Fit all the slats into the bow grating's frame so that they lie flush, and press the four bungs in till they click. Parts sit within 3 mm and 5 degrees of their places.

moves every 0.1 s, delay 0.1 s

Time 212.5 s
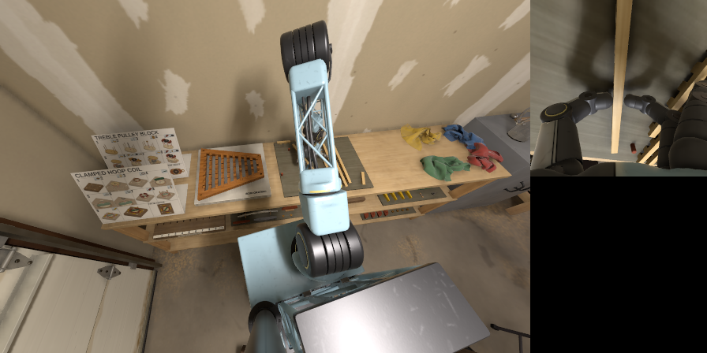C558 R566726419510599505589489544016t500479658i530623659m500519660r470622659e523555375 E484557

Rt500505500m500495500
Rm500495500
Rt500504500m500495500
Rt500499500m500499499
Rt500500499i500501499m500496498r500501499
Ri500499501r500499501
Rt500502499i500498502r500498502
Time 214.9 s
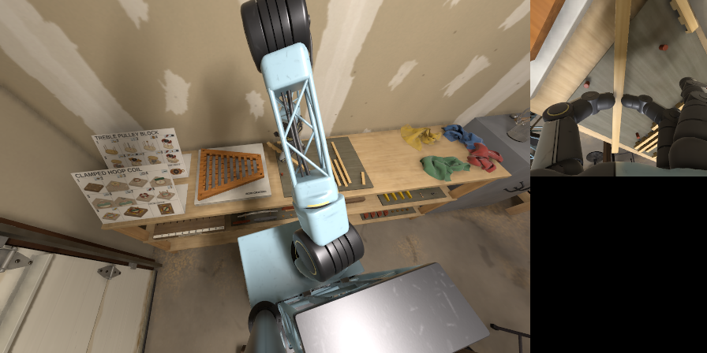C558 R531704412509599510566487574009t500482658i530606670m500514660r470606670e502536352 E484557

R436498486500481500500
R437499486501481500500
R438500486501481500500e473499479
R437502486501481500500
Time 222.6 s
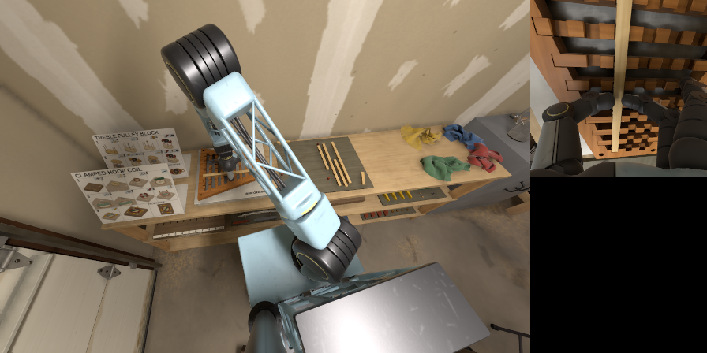C558 R449719396498599512487488598009t500483657i530606670m500515660r470606670e467547339 E484557

hold
Rt500498500m500502500
Rt500497500i500508495m500503500r500508495
Ri500513492r500513492
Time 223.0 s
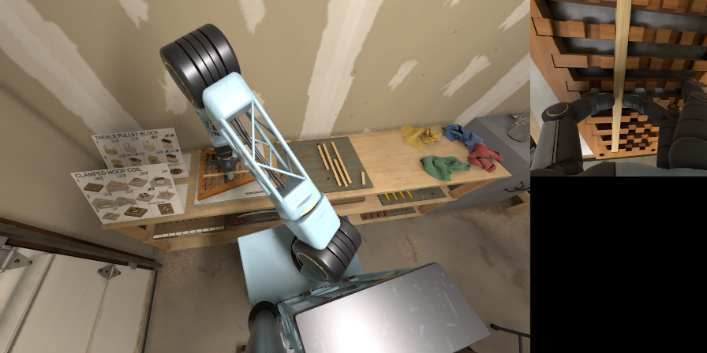C558 R449719396498599512487488598010t500482657i530606670m500515660r470606670e467547339 E484557

Rt500499500i500513491r500513491
R501496500i500511492r500511492
R501489500i500507494r500507494
R506481501500499501500t500500501
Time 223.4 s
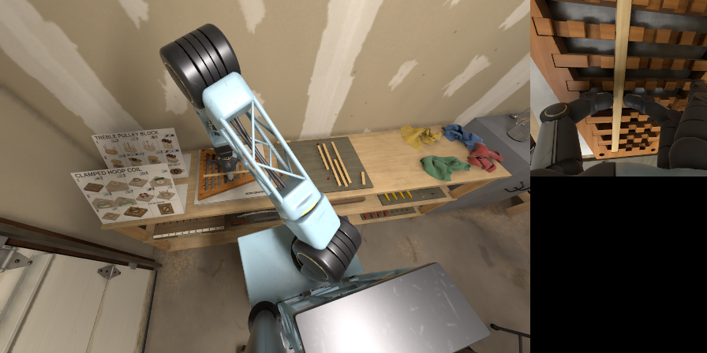C558 R450718396498599512487488598015t500480657i530619662m500518661r470619662e467546339 E484557

R517474503500496501500
R531475506500492500500
R542484507500489500500i500501499r500501499e535482509
R547493508500488500500e539488517
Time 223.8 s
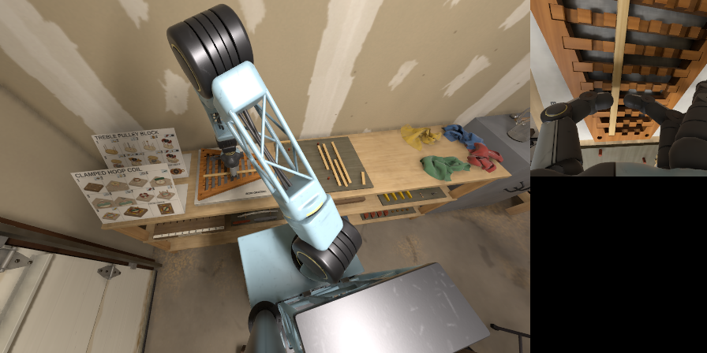C558 R456709397497599512481487597015t500480658i530624658m500518661r470624658e476539338 E484557

R549497508500488500500
R549497508499488500500e541492518
R549497508499487500500e536493515
R553497509500486500500e537494513
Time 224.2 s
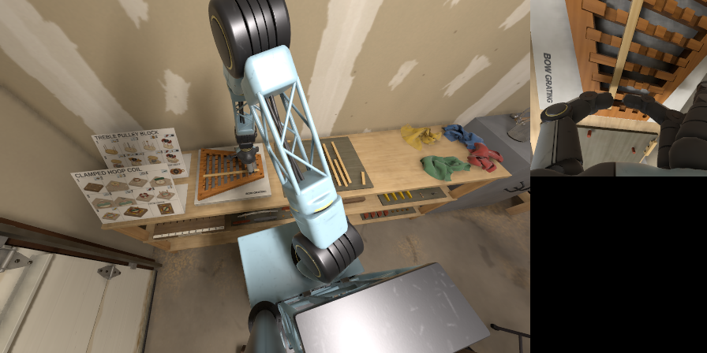C558 R476707400495599512464487593015t500480658i530625657m500518661r470625657e492534345 E484557

R558496510500485500500e540494513
R562497510500485500500e540496512
R562497511500484500500e537497511
R560498510500484500500e537499510
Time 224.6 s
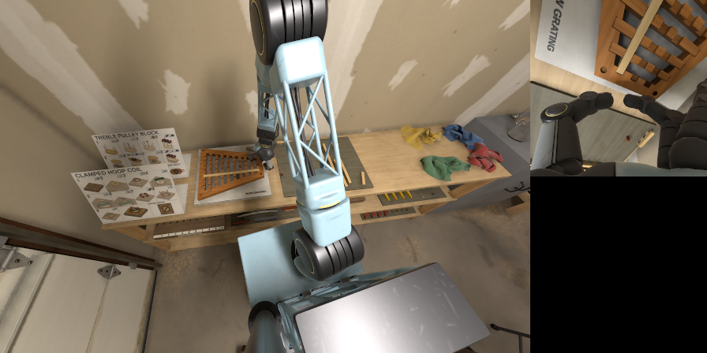C558 R499706403493599510446488583015t500480658i530625657m500518661r470625657e509532350 E484557

R557498509500485500500e540499509
R556498509500486499500e543500508
R556498509500486499500e544501507
R558499509500485500500e544503507
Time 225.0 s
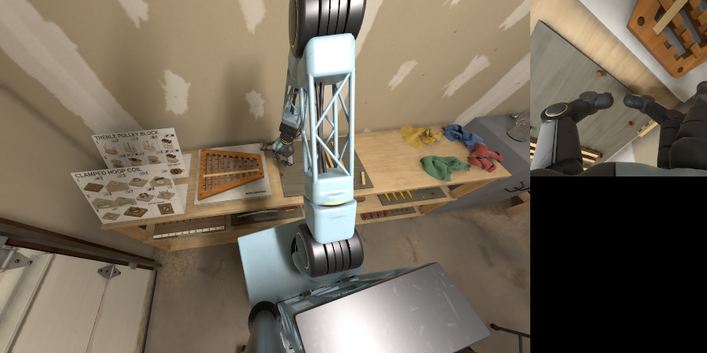C558 R524705407491599508429488569015t500480658i530625657m500518661r470625657e526531354 E484557

R561500510500484500500e545505506
R563500510500484500500
R565501511500484500500
R566502511500483500500
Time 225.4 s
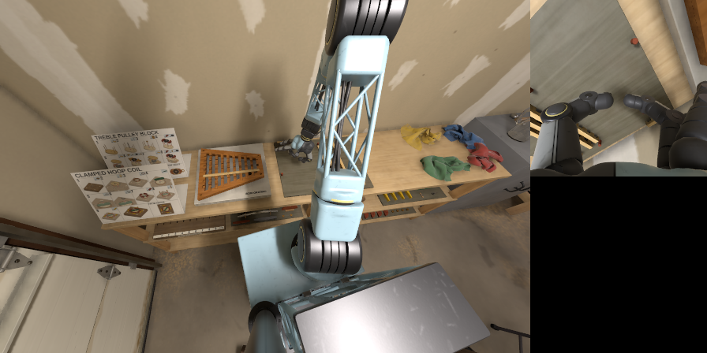C558 R549705410490599506415488551015t500480658i530625657m500518661r470625657e546533356 E484557

R568503511500483499500
R568503511500483499500
R568504511500483500500e541516503
R568505511500483500500
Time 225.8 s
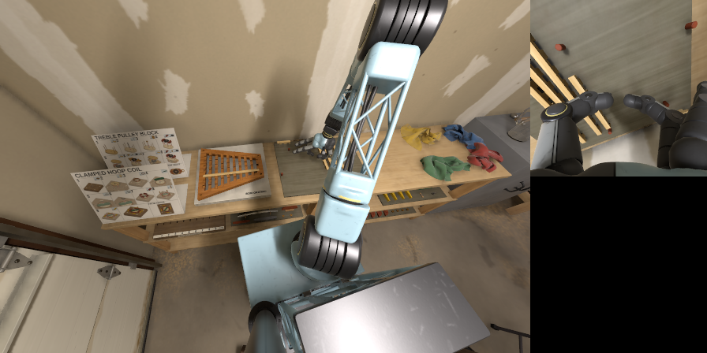C558 R580706415489599502404489525015t500480658i530625657m500518661r470625657e570539358 E484557

R567505511501483499500
R566505510501483499500
R559507509501485500500
R550512508500488500500
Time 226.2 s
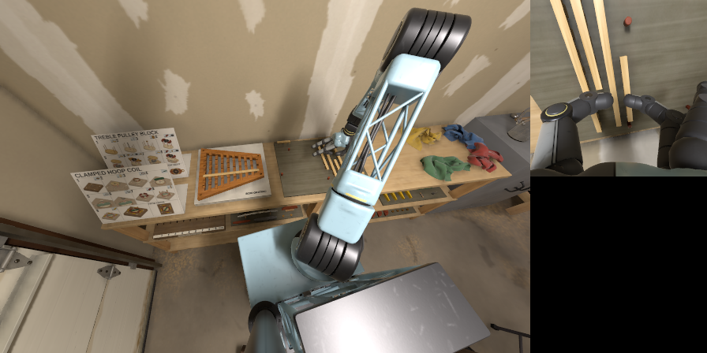C558 R608708419489599500401489500015t500480658i530625657m500518661r470625657e587548358 E484557

R534518506500491499500
R519524503501495499500e513521510
R508524501501498499500
R502519501
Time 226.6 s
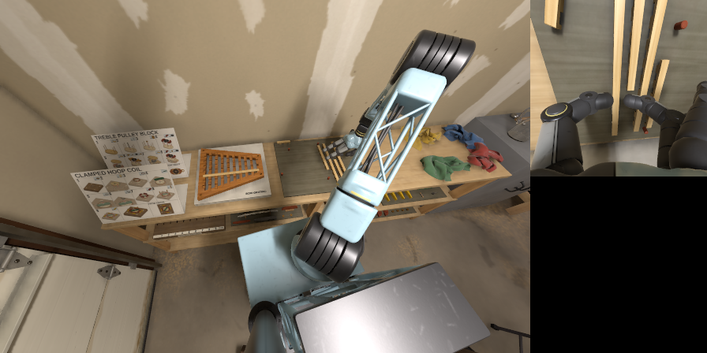C558 R620715421489599498401489489015t500480658i530625657m500518661r470625657e594555360 E484557

R500511500
R499504500
R499501499
hold
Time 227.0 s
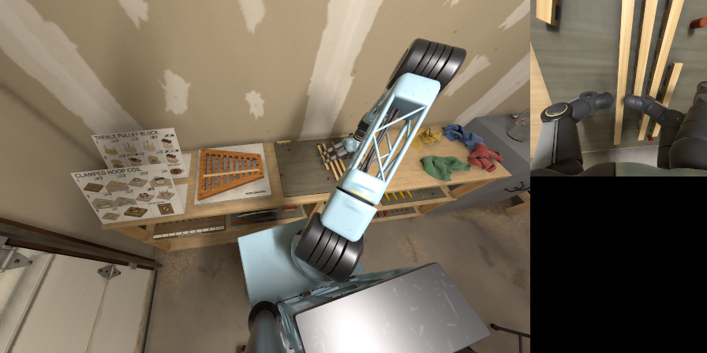C558 R621720421489599499401489489015t500480658i530625657m500518661r470625657e595559362 E484557

hold
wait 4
R500499501
hold
hold
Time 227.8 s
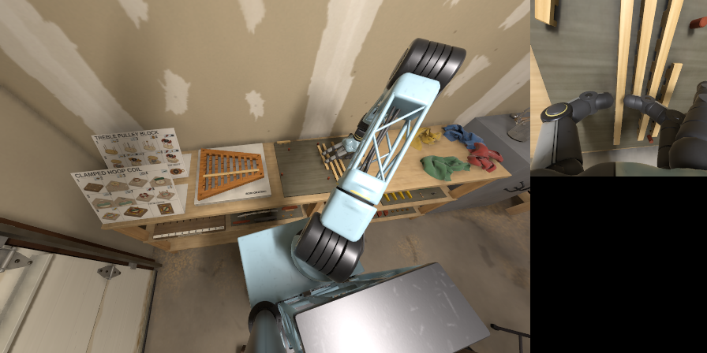C558 R621720421490599499401489489015t500480658i530625657m500518661r470625657e595559362 E484557

hold
R498504499
R496509499
R495512500
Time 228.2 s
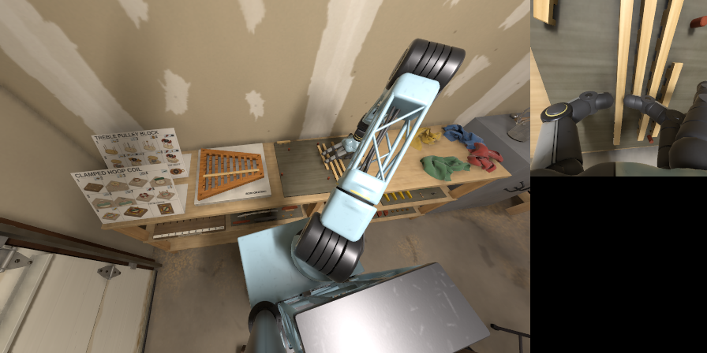C558 R621721421489599499401489489015t500480658i530625657m500518661r470625657e595559362 E484557

R496512501
R497509500
R499507499
hold
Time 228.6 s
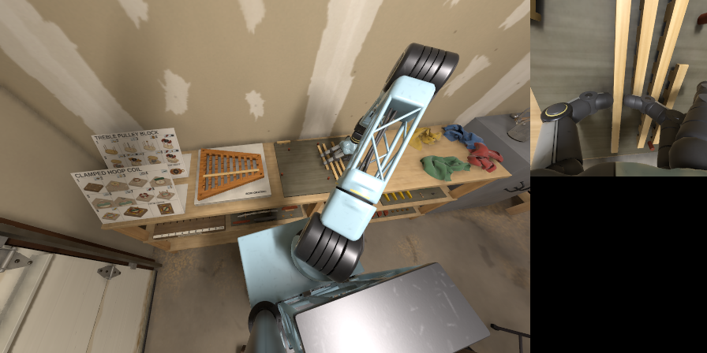C558 R619726421490599499401489489015t500480658i530625657m500518661r470625657e595562364 E484557

Rm500501500
R500501500t500502500m500499500
Rt500505500m500495500
hold
Rt500505500
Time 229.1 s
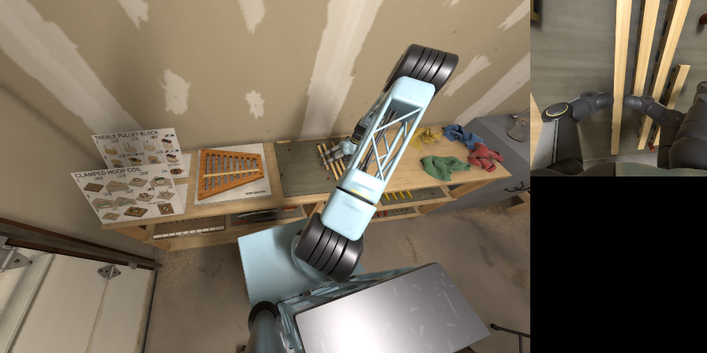C558 R619726421489599499401489489012t500481658i530625657m500516660r470625657e596563364 E484557

Rt500500499i500499501m500499499
Rt500501498i500495505m500497498r500495505
Ri500493506m500497498r500493506
Rt500502499i500493506r500493506
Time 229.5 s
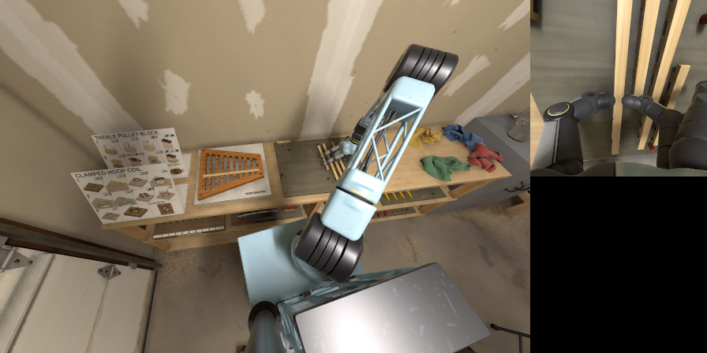C558 R619726421489599499401489489009t500482658i530622659m500515660r470623659e595563364 E484557

Ri500495504m500497499r500495504
Ri500496503r500495504
hold
R500499500i500497502m500496499r500496502
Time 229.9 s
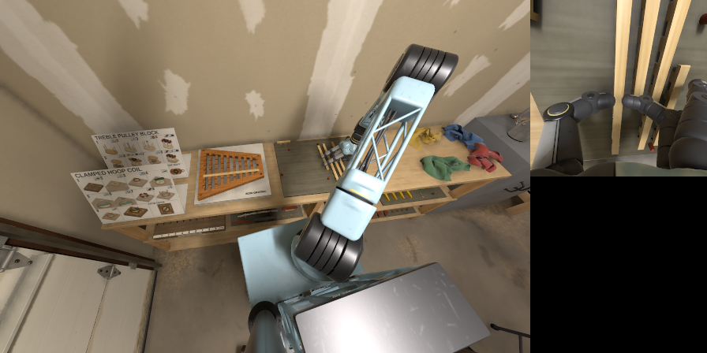C558 R619726421490599499401489489009t500483658i530616664m500515660r470616664e595563364 E484557

R500492500i500496503r500497502
R500484500i500495503m500496498r500497502
R498472500t500503499i500495503m500496498r500494504
R495463500500499500500r500495503
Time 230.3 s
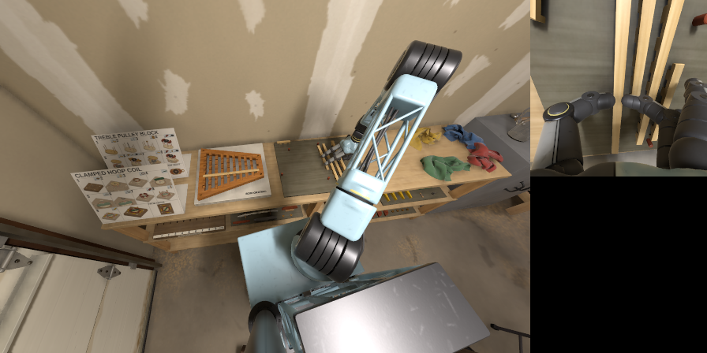C558 R619722421490599499401489489009t500482658i530611668m500514660r470612667e595561363 E484557

R483462500500496500500i500496503
R469468498499492501500r500497501
R452480498499487501500e473478496
R439489497499484501500
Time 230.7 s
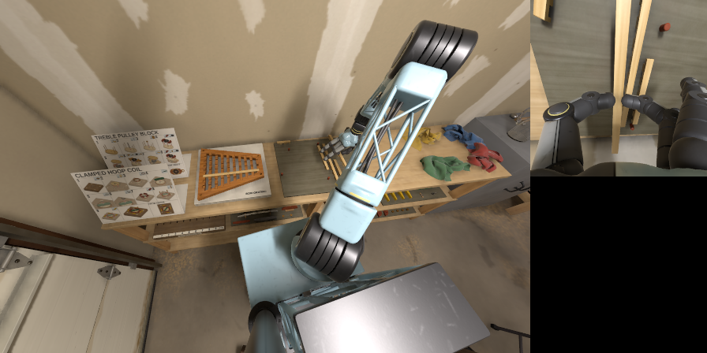C558 R610708421489599498402489481009t500483658i530607670m500514660r470606670e589550358 E484557

R431494497500482501500i500500499
R431495496500482500500
R432496496499482500500
R431497497499482501500i500499500r500500501
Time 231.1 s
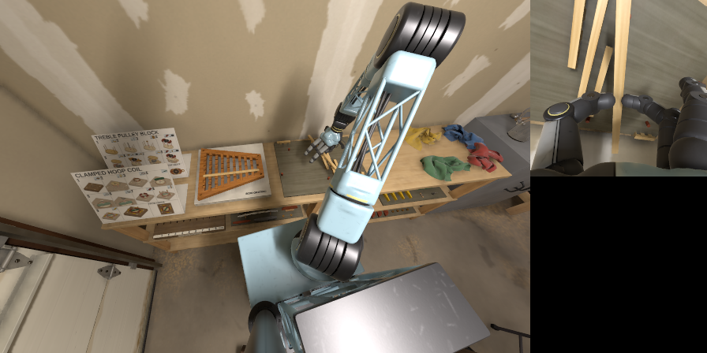C558 R582705420490599495410489457009t500483658i530606670m500514660r470605670e576543358 E484557

R431496497499482501500e468493505
R432496496499482501500e466494505
R430497496499482501500e466496506
R431498496499482501500e467498505
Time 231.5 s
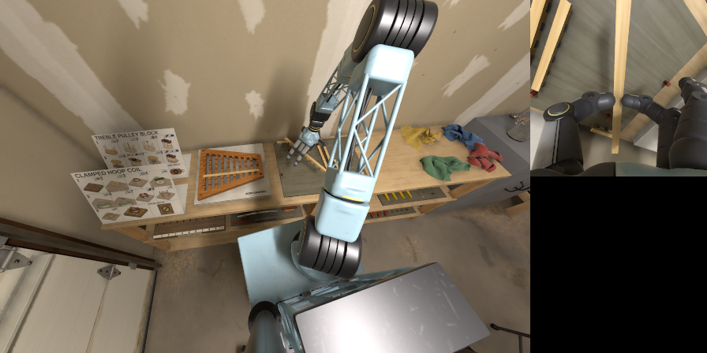C558 R554704418491599491425488435009t500483658i530605671m500514660r470606671e563540360 E484557

R432498497500482501500e467499506
R432499496500482501500e467501506
R430500496499482501500
R431501496499482501500
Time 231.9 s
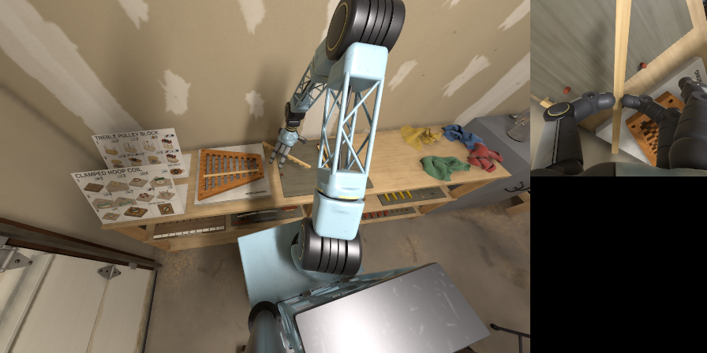C558 R525704417493599489444487418009t500483658i530605671m500514660r470605671e548539363 E484557

R431501497500482501500
R432502497500482501500
R431503496499482501500e462511508
R431504497499482501500e460513507
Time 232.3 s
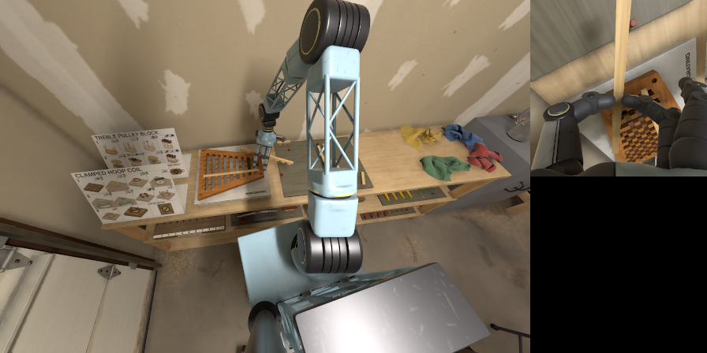C558 R497705416496599486468486406009t500483658i530605671m500514660r470605671e534542366 E484557

R431505496500482501500e461515507
R432505496500482500500e463517507
R434504496500483500500e463518507
R436505496500484501500e464519506
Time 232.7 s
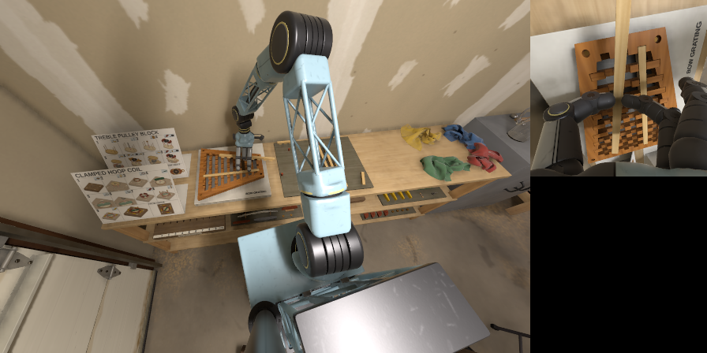C558 R468707415500599484494484401009t500483658i530605671m500514660r470605671e518548369 E484557

R446507496500486501500e469519505
R461510497500489500500
R479512499
R492513500500498501500
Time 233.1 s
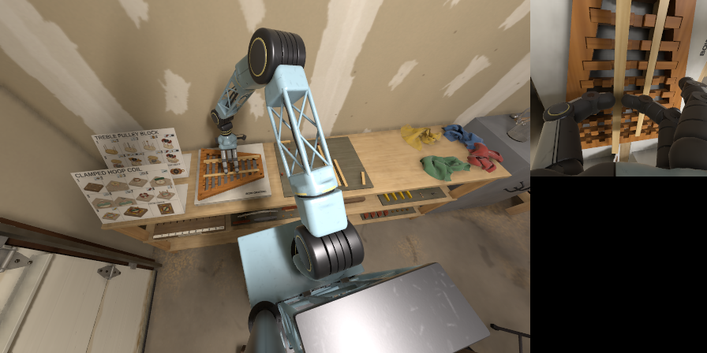C558 R448710414503599484512484402009t500483658i530605671m500514660r470605671e505556371 E484557

R499508501
hold
R500500499
hold
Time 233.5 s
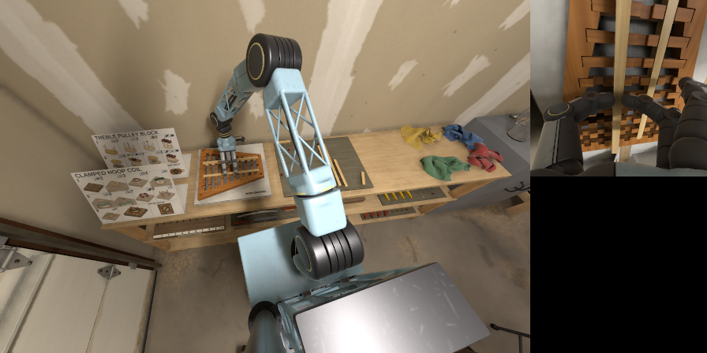C558 R447713414502599484513484402009t500483658i530605671m500514660r470605671e503559373 E484557

hold
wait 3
R500502499501500499500
R499503497502500499500
R499504497
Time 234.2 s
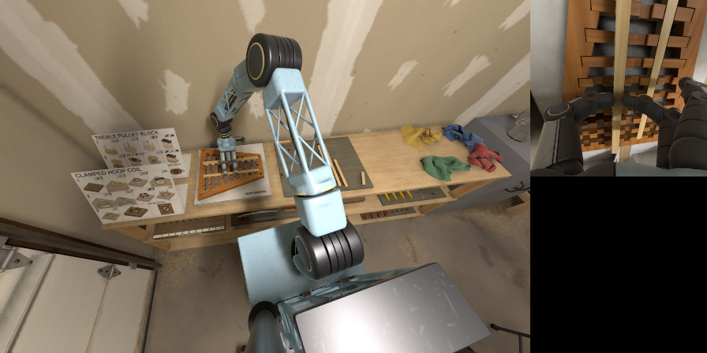C558 R447714414502599485513485402009t500483658i530605671m500514660r470605671e502559372 E484557

R500504500
R501505501
R500505500
R500505500
